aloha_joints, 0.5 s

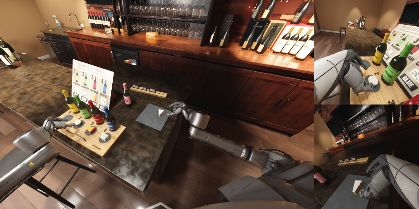R joints 4 49 -32 116 -5 -39 123, 612 -273 73, 50 66 -56, 80 -60 0, 38, tips 12 14 134, 16 89 136, 7 47 80, -11 44 71. L joints 21 56 -41 108 5 -51 125, 691 329 88, 51 -49 -70, -70 -72 -1, 29, tips 13 -19 134, 17 -83 136, 7 -47 80, -11 -44 72. Torso joints 931. Base. Head -18 44. Camera 133 -27 634, 68 -23 -69, -31 -95 0
[0.364, 0.982, -0.712, 1.884, 0.096, -0.891, 2.190, 0.28, 0.013, -0.019, 0.134, 0.017, -0.083, 0.136, 0.007, -0.047, 0.080, -0.011, -0.044, 0.072, 0.071, 0.857, -0.559, 2.020, -0.083, -0.672, 2.140, 0.37, 0.012, 0.014, 0.134, 0.016, 0.089, 0.136, 0.007, 0.047, 0.080, -0.011, 0.044, 0.071, 0.931, 0.000, 0.000, 0.000, -0.320, 0.763]

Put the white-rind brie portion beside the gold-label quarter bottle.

[0.364, 0.982, -0.712, 1.885, 0.096, -0.891, 2.190, 0.29, 0.013, -0.019, 0.134, 0.017, -0.083, 0.136, 0.007, -0.047, 0.080, -0.011, -0.044, 0.072, 0.068, 0.864, -0.560, 2.008, -0.070, -0.644, 2.133, 0.37, 0.012, 0.013, 0.134, 0.016, 0.090, 0.136, 0.007, 0.047, 0.080, -0.011, 0.044, 0.070, 0.931, 0.000, 0.000, 0.000, -0.319, 0.763]
